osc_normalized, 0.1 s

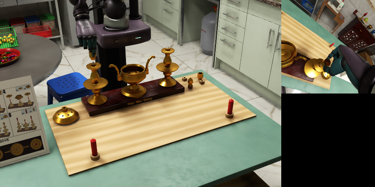R 425 -227 275, 0 0 -100, 100 -4 0, 14, tips 15 26 124, 15 64 125, 7 45 63, -10 43 56, -22 42 51. Base. Camera 1680 -517 809, -80 32 -50, 39 92 -3

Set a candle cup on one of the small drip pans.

[0.002, -0.003, -0.009, 0.000, 0.000, 0.000, 1.00, 0.000, 0.000, 0.000, 0.000, 0.000, 0.000, 0.000, 0.000, 0.000, 0.000, 0.000, 0.000, 0.000, 0.000, 0.000, 0.000, 0.000, 0.000]
